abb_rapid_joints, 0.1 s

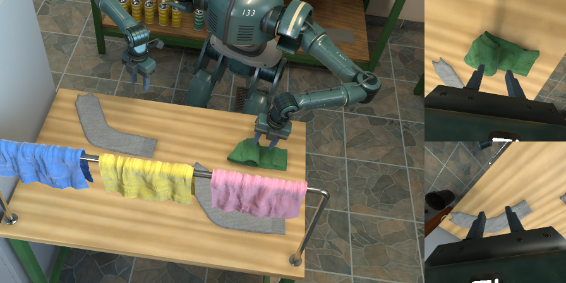R joints 103 44 -93 104 -79 93 -110, 447 -178 974, 0 0 -100, 17 99 0, 44. L joints 73 69 -71 115 90 -86 63, 413 284 896, 6 -17 -98, -31 93 -18, 46. Torso joints 331. Base. Camera 1440 508 2210, -57 -23 -79, -45 89 7
T_ROB_R: MoveAbsJ [103.4,43.7,-93.3,104.0,-79.1,93.3,-110.0], vmax, fine, tool0;
T_ROB_R: g_MoveTo 43.8;
T_ROB_L: MoveAbsJ [73.0,69.5,-71.0,114.8,90.5,-86.2,62.6], vmax, fine, tool0;
T_ROB_L: g_MoveTo 46.5;
Set_torso [330.9];
Set_base [0.0,0.0,0.0];

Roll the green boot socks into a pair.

T_ROB_L: MoveAbsJ [75.6,61.8,-73.2,114.4,85.5,-94.9,67.2], vmax, fine, tool0;
Set_base [0.2,-0.1,0.0];
